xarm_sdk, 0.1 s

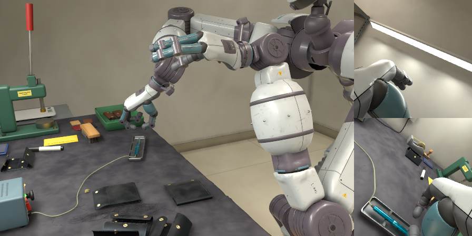R 668 -299 830, -8 -19 -98, 93 -37 0, 7, tips 24 39 133, 26 78 135, 9 55 92. L 695 70 1132, 78 -54 -30, -62 -68 -40, 119, tips 21 13 152, 30 -130 154, 6 -130 154. Camera 1012 869 1262, -37 -88 -31, -92 39 -3
right.set_servo_cartesian([668.3, -299.2, 830.4, -180.0, 12.0, 68.2])
right.set_gripper_position(49)
right.move_thumb(24.4, 39.0, 133.3)
right.move_index(26.1, 78.0, 135.5)
right.move_middle(8.6, 54.5, 92.3)
left.set_servo_cartesian([694.5, 69.8, 1131.8, -127.1, -60.0, -91.5])
left.set_gripper_position(850)
left.move_thumb(21.4, 13.5, 151.9)
left.move_index(29.9, -129.6, 153.6)
left.move_middle(5.8, -130.1, 154.5)

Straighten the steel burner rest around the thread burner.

right.set_servo_cartesian([643.8, -315.6, 856.5, -179.9, 12.1, 68.2])
right.set_gripper_position(50)
right.move_thumb(24.3, 38.9, 133.3)
right.move_index(25.9, 78.2, 135.2)
right.move_middle(8.6, 54.7, 92.2)
left.set_servo_cartesian([693.9, 69.9, 1132.1, -127.1, -60.0, -91.4])
